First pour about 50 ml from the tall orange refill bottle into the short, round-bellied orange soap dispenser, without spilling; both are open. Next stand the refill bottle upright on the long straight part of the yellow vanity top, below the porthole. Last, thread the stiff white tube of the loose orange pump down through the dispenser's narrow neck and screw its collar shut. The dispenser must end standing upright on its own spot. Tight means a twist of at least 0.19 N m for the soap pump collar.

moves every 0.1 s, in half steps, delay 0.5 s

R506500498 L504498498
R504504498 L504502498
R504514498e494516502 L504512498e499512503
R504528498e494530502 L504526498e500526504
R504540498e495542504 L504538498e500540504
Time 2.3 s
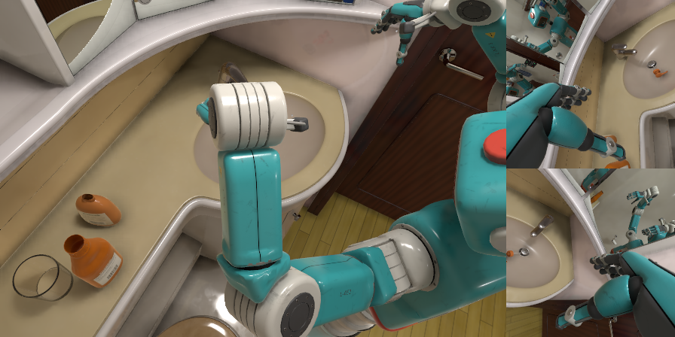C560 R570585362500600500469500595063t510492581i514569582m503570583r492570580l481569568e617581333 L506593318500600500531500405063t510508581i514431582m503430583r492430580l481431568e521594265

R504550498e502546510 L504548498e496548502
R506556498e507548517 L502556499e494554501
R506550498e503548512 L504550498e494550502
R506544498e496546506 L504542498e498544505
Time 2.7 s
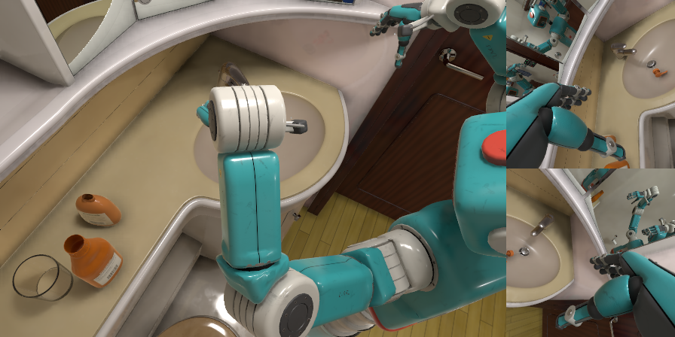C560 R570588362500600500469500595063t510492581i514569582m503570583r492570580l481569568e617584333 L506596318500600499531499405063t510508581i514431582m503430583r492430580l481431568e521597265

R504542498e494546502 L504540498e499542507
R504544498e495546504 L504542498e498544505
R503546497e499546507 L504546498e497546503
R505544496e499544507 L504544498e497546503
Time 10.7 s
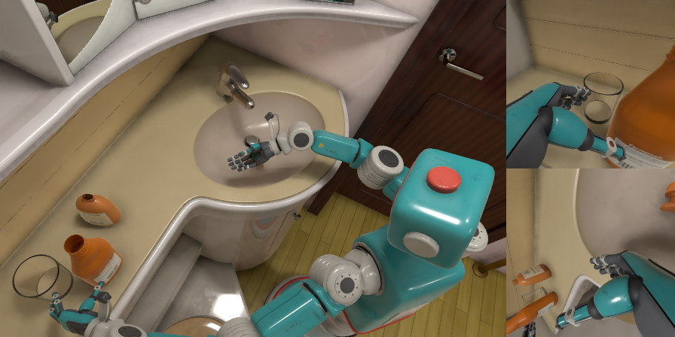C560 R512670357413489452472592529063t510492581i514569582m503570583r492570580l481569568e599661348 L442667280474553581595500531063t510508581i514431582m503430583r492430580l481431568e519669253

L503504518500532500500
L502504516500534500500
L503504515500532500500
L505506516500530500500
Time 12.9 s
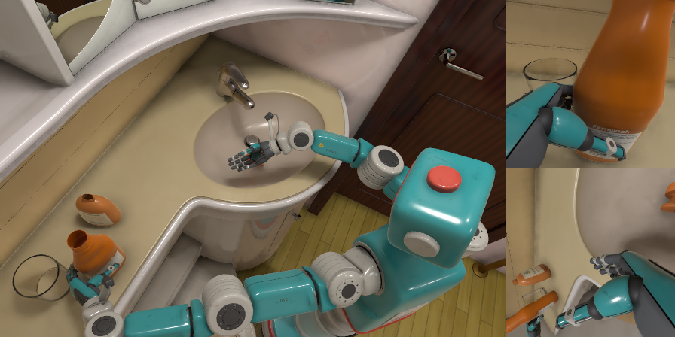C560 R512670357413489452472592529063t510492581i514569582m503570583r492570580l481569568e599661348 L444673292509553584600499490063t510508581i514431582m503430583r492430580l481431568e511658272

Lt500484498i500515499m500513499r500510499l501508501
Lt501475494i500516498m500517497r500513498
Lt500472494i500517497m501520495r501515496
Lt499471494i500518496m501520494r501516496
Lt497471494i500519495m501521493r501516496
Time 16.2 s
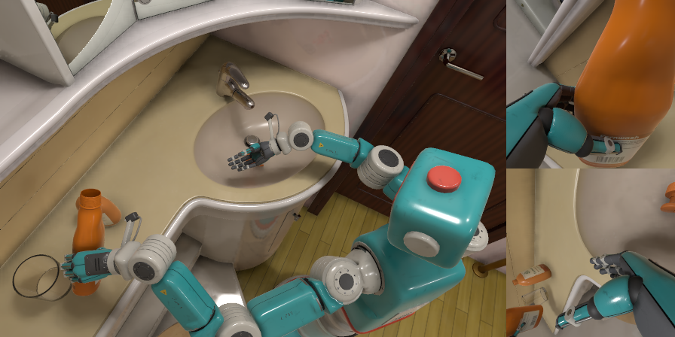C560 R512670357413489452472592529063t510492581i514569582m503570583r492570580l481569568e599661349 L444656291447583519583545534043t509503582i514450582m503450582r491451580l482448572e514662261

L498502501472476513500
L500500503472478513500
L501496504471482511500
L500492507473486507500
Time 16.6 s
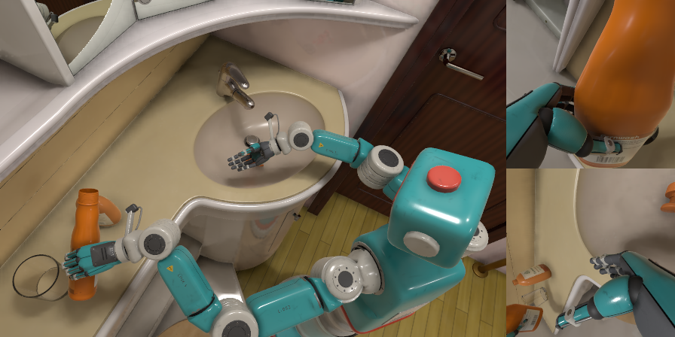C560 R512670357413489452472592529063t510492581i514569582m503570583r492570580l481569568e599661349 L443657291438578493570560538043t510503582i514450582m503450582r491451580l482448572e513661264

L501490509480492502500
L503490508486498501500
L504492502493500500500
hold
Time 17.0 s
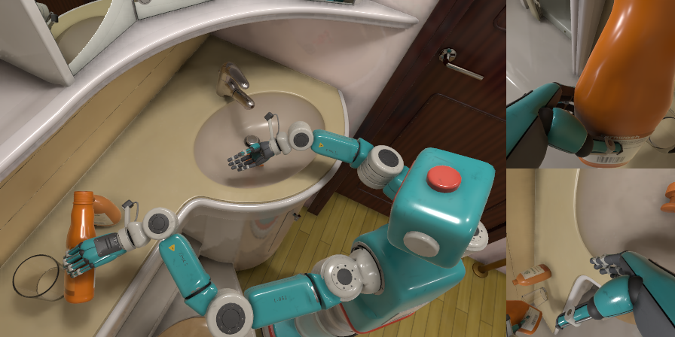C560 R512670357413489452472592529063t510492581i514569582m503570583r492570580l481569568e599661349 L441658291434567467558574535043t510503582i514450582m503450582r491451580l482448572e511661270

hold
hold
hold
hold
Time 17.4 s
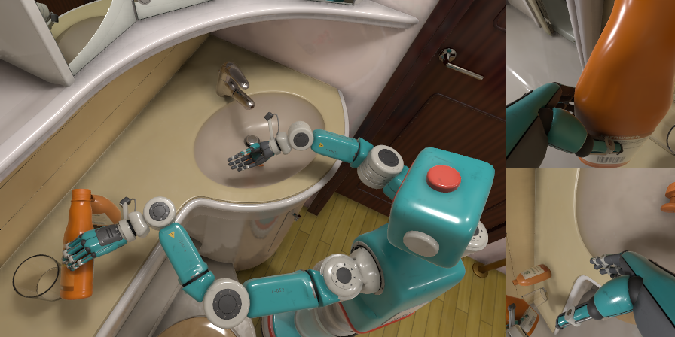C560 R512670357413489452472592529063t510492581i514569582m503570583r492570580l481569568e599661349 L441656292435561455555579527043t510503582i514450582m503450582r491451580l482448572e510660273

L503498498
L500498497
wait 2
L506496498
hold
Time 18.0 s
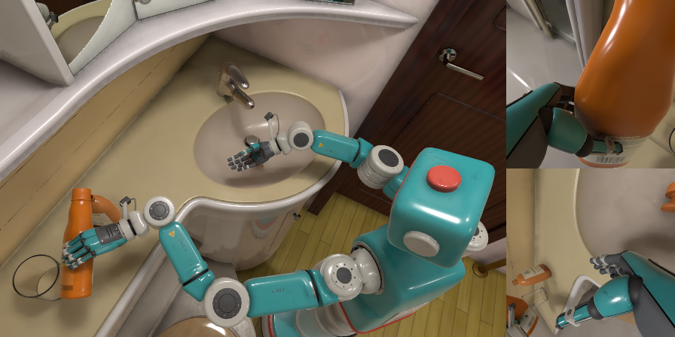C560 R512670357413489452472592529063t510492581i514569582m503570583r492570580l481569568e599661349 L441656292435561455555579527043t510503582i514450582m503450582r491451580l482448572e510660273

L504496499498500501500
L504496499496500501500
L504496499493500497500
L504496499490498497500
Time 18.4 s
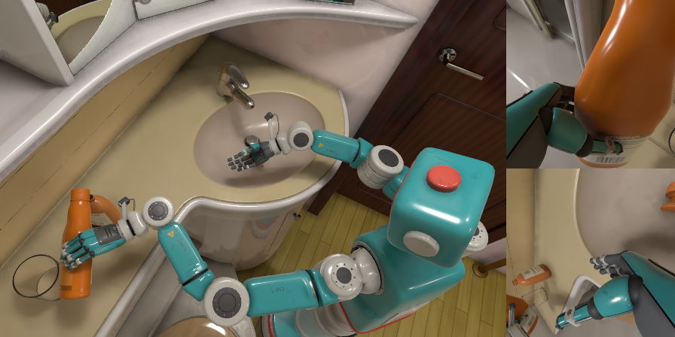C560 R512670357413489452472592529063t510492581i514569582m503570583r492570580l481569568e599661349 L440656292435561455555579527043t510503582i514450582m503450582r491451580l482448572e510660273

L503496500490498497500
L503496500490498497500
L504496502488498497500
L504496502488500497500
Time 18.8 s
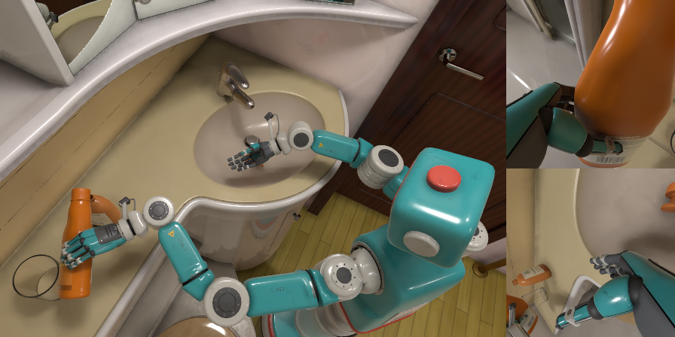C560 R512670357413489452472592529063t510492581i514569582m503570583r492570580l481569568e599661349 L440656292435560453555580525043t510503582i514450582m503450582r491451580l482448572e510660274

L504496502489500498500
L504496499490498497500
L504496499490498497500
L504496499492500499500
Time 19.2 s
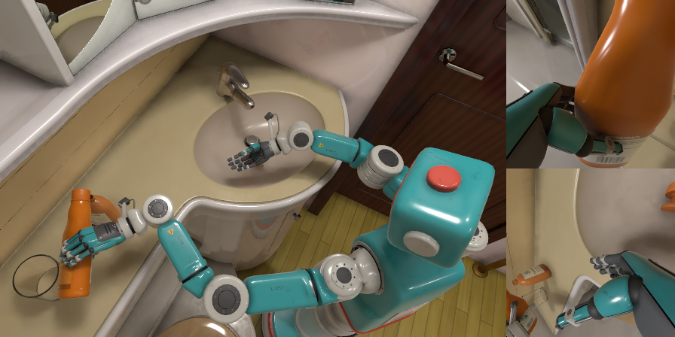C560 R512670357413489452472592529063t510492581i514569582m503570583r492570580l481569568e599661349 L440656292437557448557580520043t510503582i514450582m503450582r491451580l482448572e510660275

L503496500494500499500
hold
hold
L506498498
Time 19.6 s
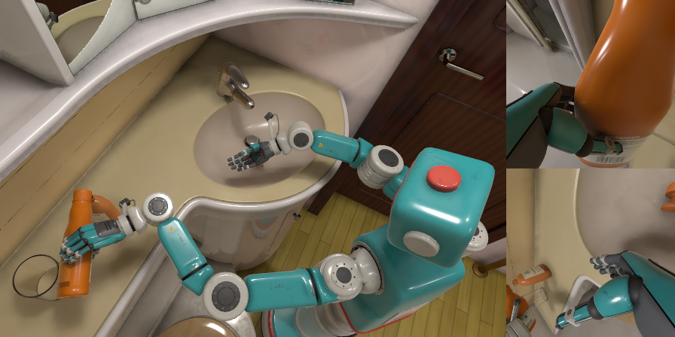C560 R512670357413489452472592529063t510492581i514569582m503570583r492570580l481569568e599661349 L440656293439555443559580514043t510503582i514450582m503450582r491451580l482448572e510660276

hold
hold
hold
hold
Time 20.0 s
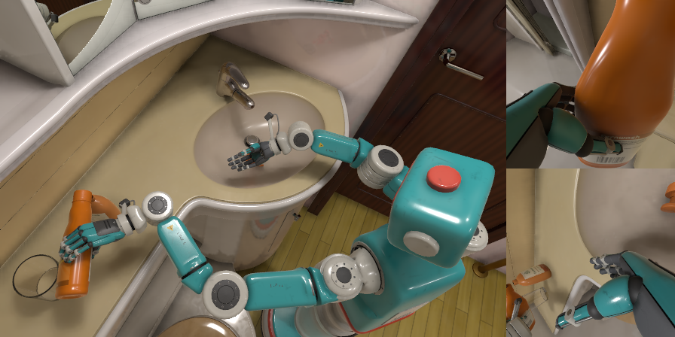C560 R512670357413489452472592529063t510492581i514569582m503570583r492570580l481569568e599661349 L440655293439554441559580512043t510503582i514450582m503450582r491451580l482448572e510660277

hold
hold
hold
hold
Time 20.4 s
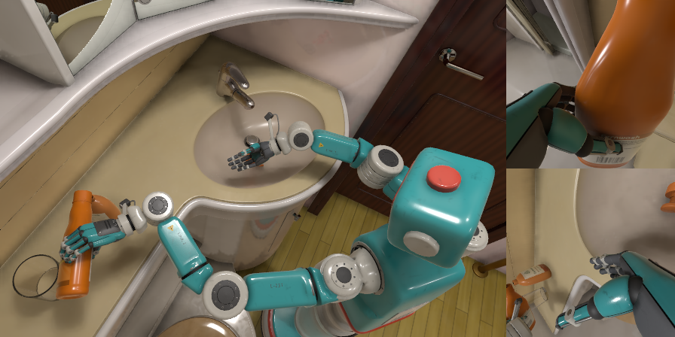C560 R512670357413489452472592529063t510492581i514569582m503570583r492570580l481569568e599661349 L440656293439554441559580512043t510503582i514450582m503450582r491451580l482448572e510660276

L504496499
L504494499
L504492499497500500500
L504492499
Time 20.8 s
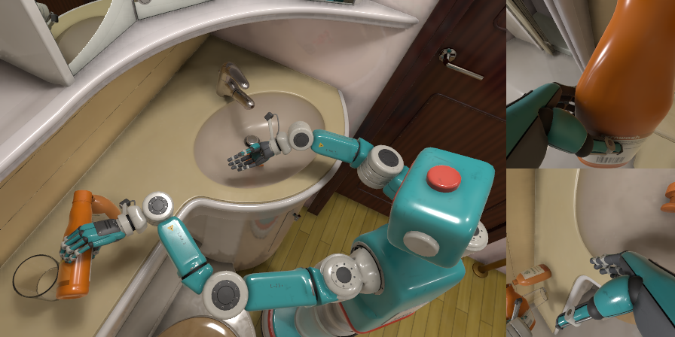C560 R512670357413489452472592529063t510492581i514569582m503570583r492570580l481569568e599661349 L440656293439554441559580512043t510503582i514450582m503450582r491451580l482448572e510660276

L504492499494500499500
L504492499
L504492499497502500500
L504492499
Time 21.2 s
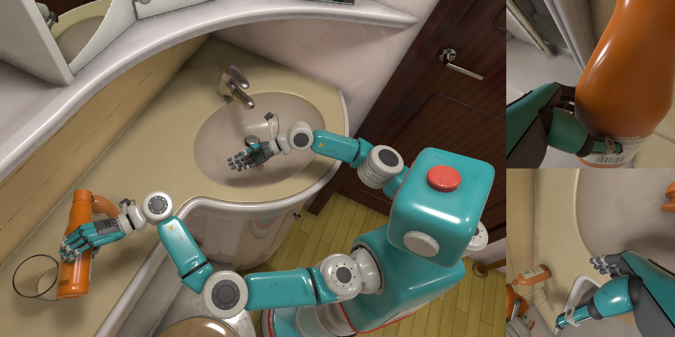C560 R512670357413489452472592529063t510492581i514569582m503570583r492570580l481569568e599661349 L440655293439553441559580511043t510503582i514450582m503450582r491451580l482448572e510660277

L503494498
hold
hold
hold
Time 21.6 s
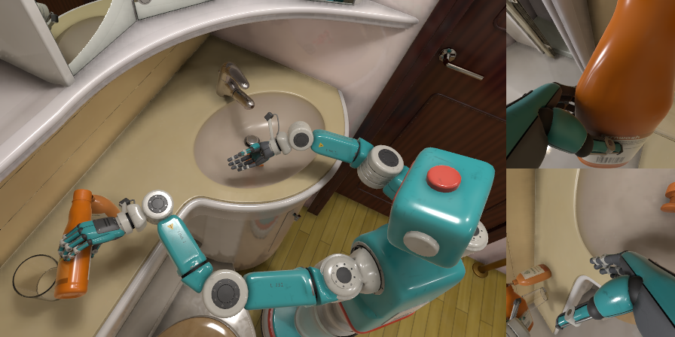C560 R512670357413489452472592529063t510492581i514569582m503570583r492570580l481569568e599661349 L440654293440552440560580509043t510503582i514450582m503450582r491451580l482448572e509660277

hold
hold
hold
hold
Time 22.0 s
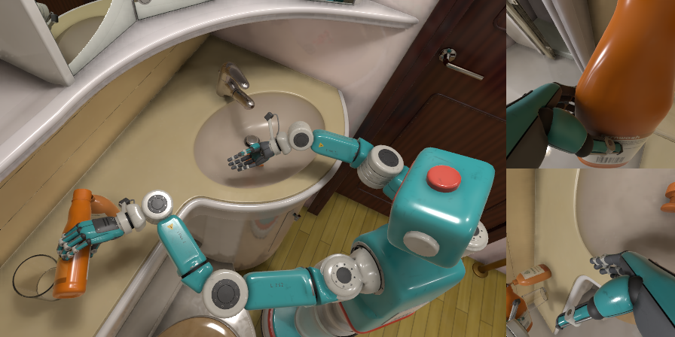C560 R512670357413489452472592529063t510492581i514569582m503570583r492570580l481569568e599661349 L440654293439552440560580508043t510503582i514450582m503450582r491451580l482448572e509660277

hold
hold
hold
hold
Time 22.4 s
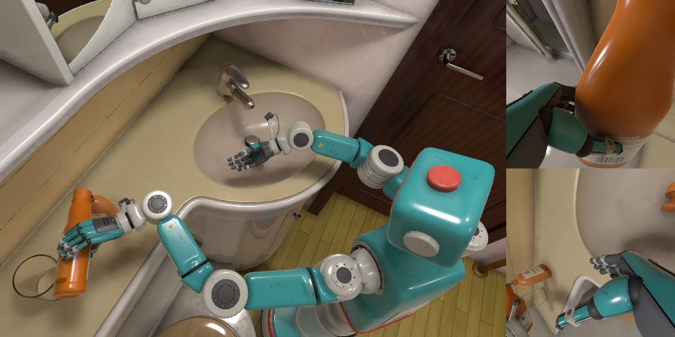C560 R512670357413489452472592529063t510492581i514569582m503570583r492570580l481569568e599661349 L440654293439552440560580508043t510503582i514450582m503450582r491451580l482448572e509660277

hold
hold
hold
hold
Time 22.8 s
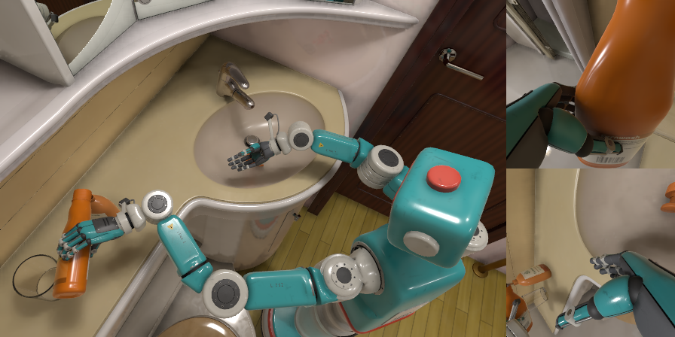C560 R512670357413489452472592529063t510492581i514569582m503570583r492570580l481569568e599661349 L440654293439552440560580508043t510503582i514450582m503450582r491451580l482448572e509660277

hold
hold
hold
hold
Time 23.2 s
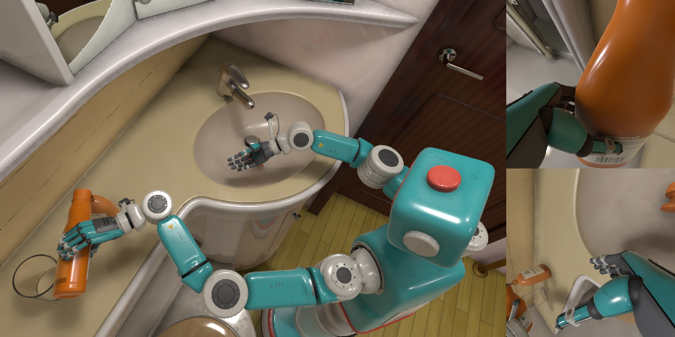C560 R512670357413489452472592529063t510492581i514569582m503570583r492570580l481569568e599661349 L440654293439552440560580508043t510503582i514450582m503450582r491451580l482448572e509660277

hold
hold
hold
hold
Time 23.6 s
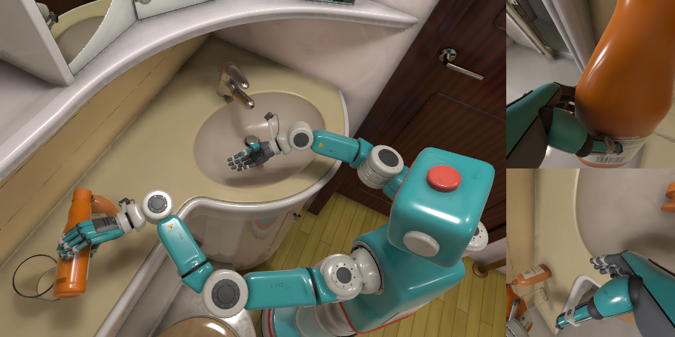C560 R512670357413489452472592529063t510492581i514569582m503570583r492570580l481569568e599661349 L440654293439552440560580508043t510503582i514450582m503450582r491451580l482448572e509660277

hold
hold
hold
hold
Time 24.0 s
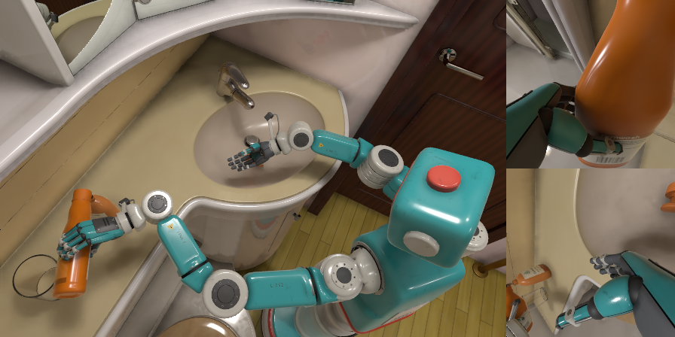C560 R512670357413489452472592529063t510492581i514569582m503570583r492570580l481569568e599661349 L440654293439552440560580508043t510503582i514450582m503450582r491451580l482448572e509660277

hold
hold
hold
hold
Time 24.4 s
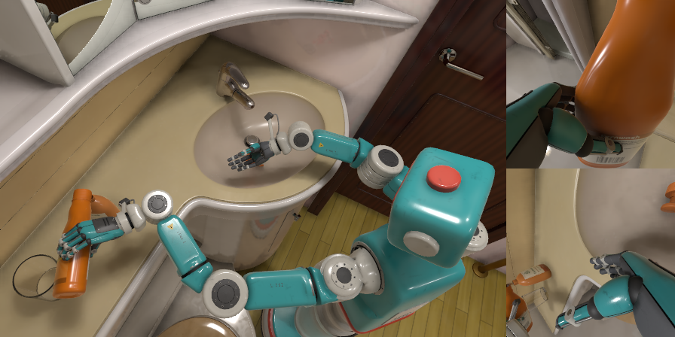C560 R512670357413489452472592529063t510492581i514569582m503570583r492570580l481569568e599661349 L440654293439552440560580508043t510503582i514450582m503450582r491451580l482448572e509660277

hold
L504496499497500500500
L506496498496500501500
L506494498496500501500
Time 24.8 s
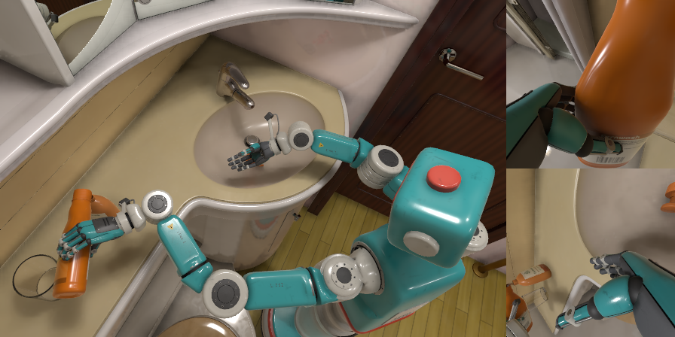C560 R512670357413489452472592529063t510492581i514569582m503570583r492570580l481569568e599661349 L440654293439552440560580508043t510503582i514450582m503450582r491451580l482448572e509660277

L504494499
L504494499497500500500
L504494499
L504494499498500501500
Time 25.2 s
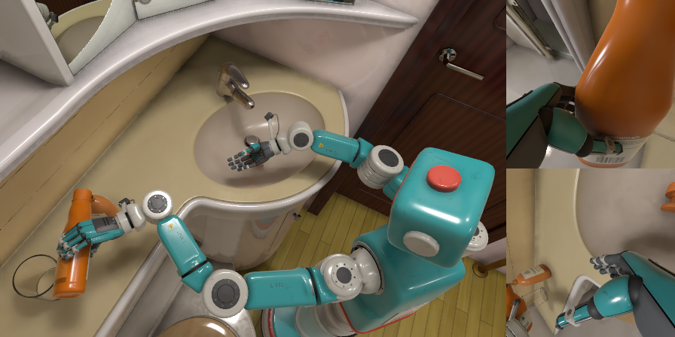C560 R512670357413489452472592529063t510492581i514569582m503570583r492570580l481569568e599661349 L440654293439551439560580507043t510503582i514450582m503450582r491451580l482448572e509660277

L504496499498500501500
hold
hold
hold
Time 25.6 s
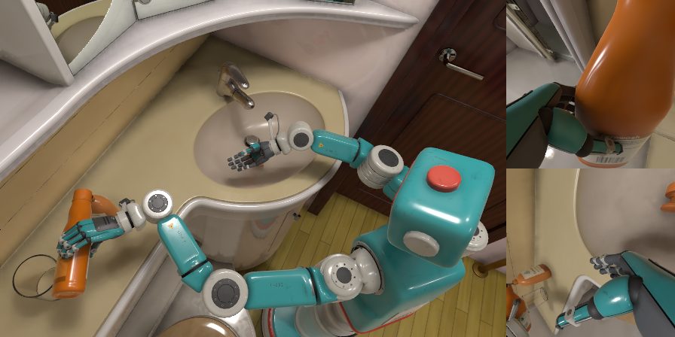C560 R512670357413489452472592529063t510492581i514569582m503570583r492570580l481569568e599661349 L440653293440550438560580505043t510503582i514450582m503450582r491451580l482448572e509660277

L504496499
hold
hold
L506496498498500501500
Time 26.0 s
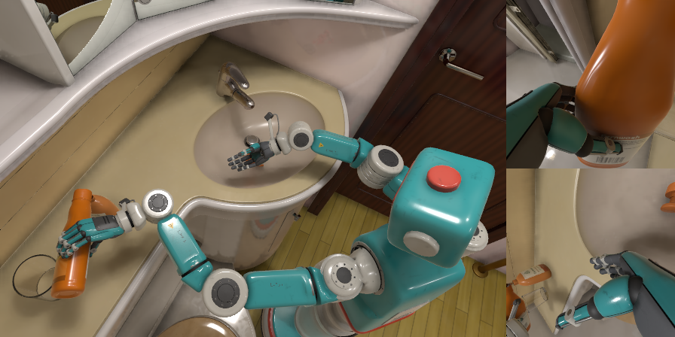C560 R512670357413489452472592529063t510492581i514569582m503570583r492570580l481569568e599661349 L440653294439549437560580505043t510503582i514450582m503450582r491451580l482448572e509660277

hold
hold
L503496498499500498500
hold
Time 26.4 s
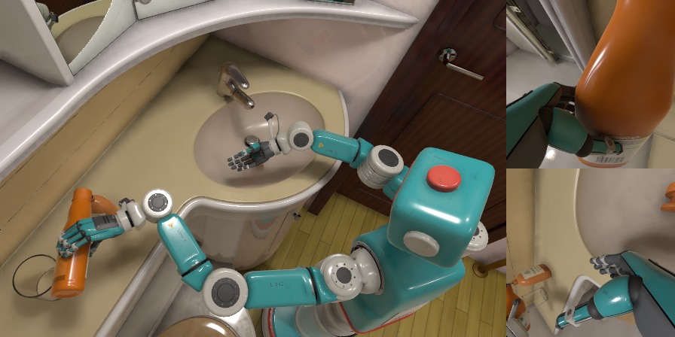C560 R512670357413489452472592529063t510492581i514569582m503570583r492570580l481569568e599661349 L440653294439549437560580505043t510503582i514450582m503450582r491451580l482448572e509660278

L504496499
hold
hold
hold
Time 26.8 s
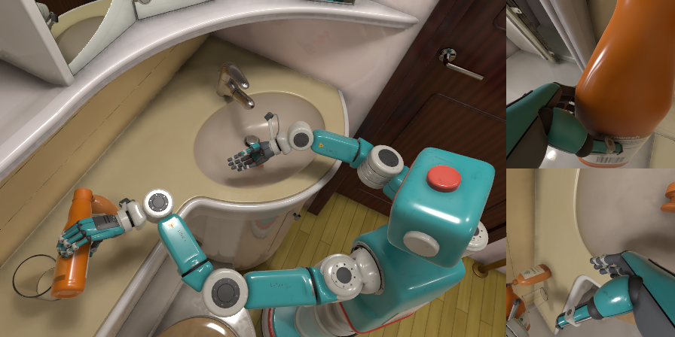C560 R512670357413489452472592529063t510492581i514569582m503570583r492570580l481569568e599661349 L440652294440549437560580504043t510503582i514450582m503450582r491451580l482448572e509660277

L504496499498500501500
hold
hold
hold
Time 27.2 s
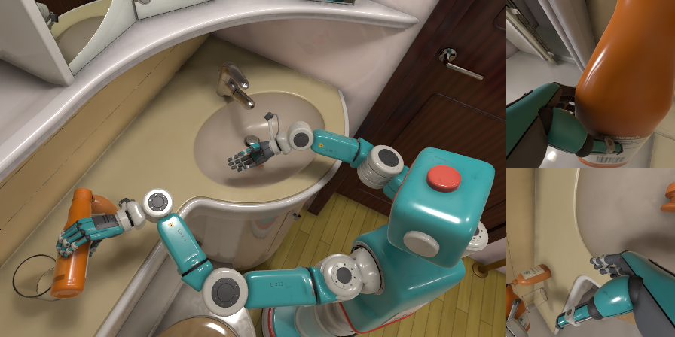C560 R512670357413489452472592529063t510492581i514569582m503570583r492570580l481569568e599661349 L440652294440549437561579504043t510503582i514450582m503450582r491451580l482448572e509660278

hold
hold
hold
L505504496507500500500
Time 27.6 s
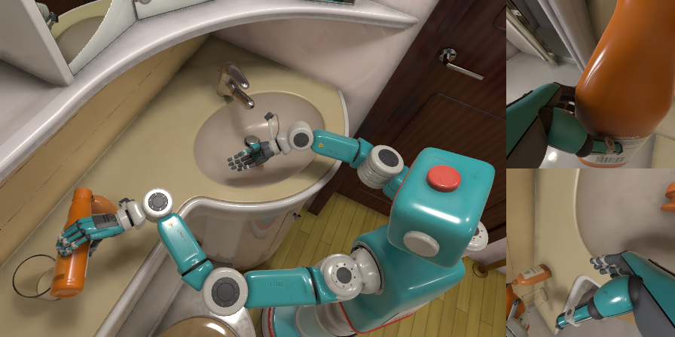C560 R512670357413489452472592529063t510492581i514569582m503570583r492570580l481569568e599661349 L440652294440548436560580503043t510503582i514450582m503450582r491451580l482448572e509660278

L505512494516500501500
L506520491524500502500
L506524491530500503500
L505520494530500503500
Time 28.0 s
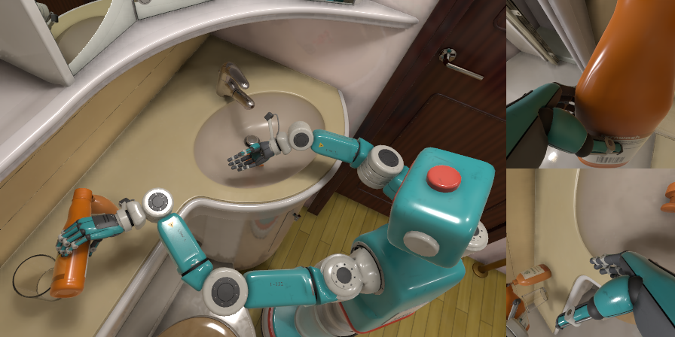C560 R512670357413489452472592529063t510492581i514569582m503570583r492570580l481569568e599661349 L440652294440548436560580503043t510503582i514450582m503450582r491451580l482448572e509660278

L505512496524500502500
L505504496514500502500
hold
hold
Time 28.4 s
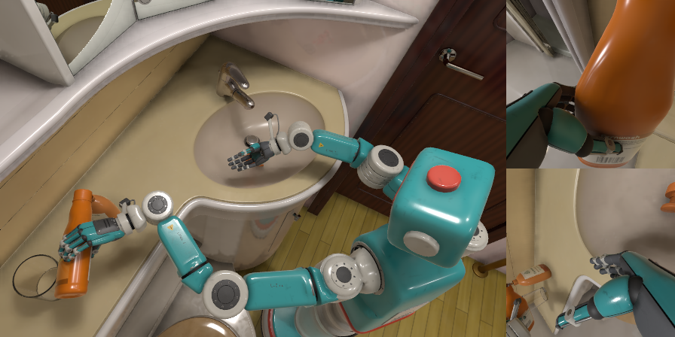C560 R512670357413489452472592529063t510492581i514569582m503570583r492570580l481569568e599661349 L440656293439556444559579515043t510503582i514450582m503450582r491451580l482448572e510661276

hold
hold
hold
hold
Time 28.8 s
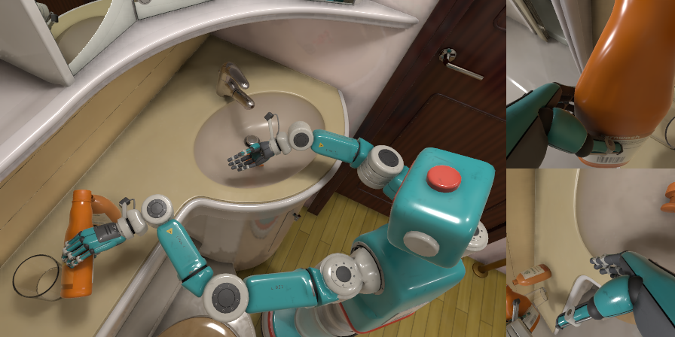C560 R512670357413489452472592529063t510492581i514569582m503570583r492570580l481569568e599661349 L440659293438562451558578524043t510503582i514450582m503450582r491452580l482448572e510661275

hold
hold
hold
hold
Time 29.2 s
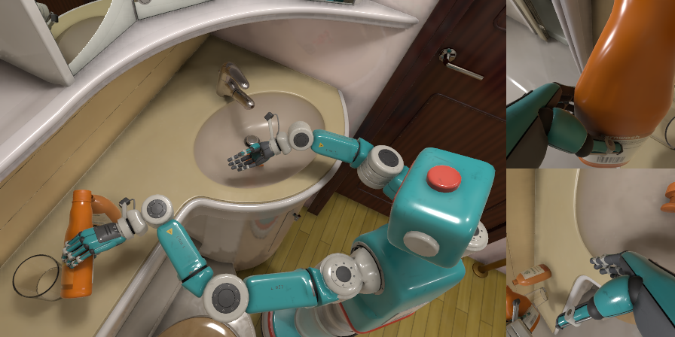C560 R512670357413489452472592529063t510492581i514569582m503570583r492570580l481569568e599661349 L440659293438561451558578524043t510503582i514450582m503450582r491452580l482448572e510661275

hold
hold
hold
hold
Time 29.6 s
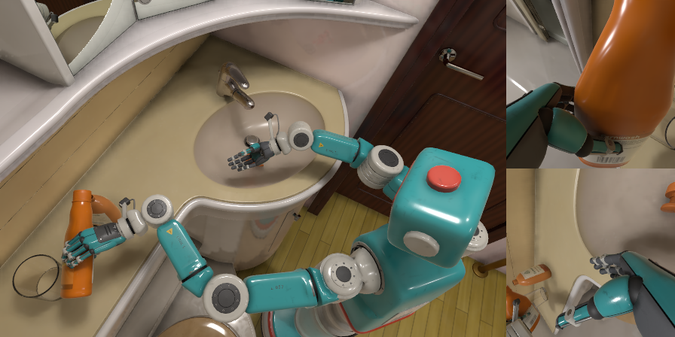C560 R512670357413489452472592529063t510492581i514569582m503570583r492570580l481569568e599661349 L440659293438561451558578524043t510503582i514450582m503450582r491452580l482448572e510661275

hold
hold
hold
R509492499503500500500 L505498496506500501500
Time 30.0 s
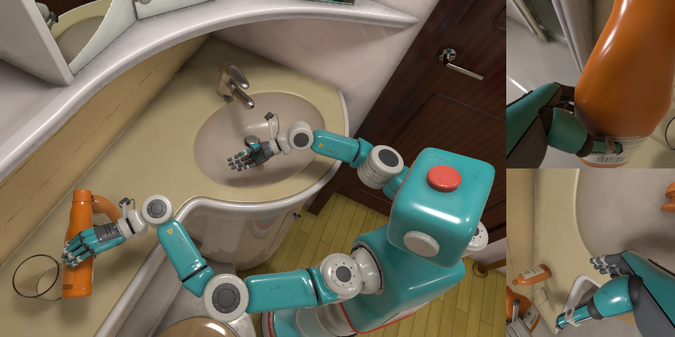C560 R512670357413489452472592529063t510492581i514569582m503570583r492570580l481569568e599661349 L440659293438561451558578524043t510503582i514450582m503450582r491452580l482448572e510661275

R511484502507500503500 L504498495511498502500
R514472505512500503500 L505498494520498503500
R517464510517500503500 L507498493527498503500
R521456512521502505500 L511494495534498505500
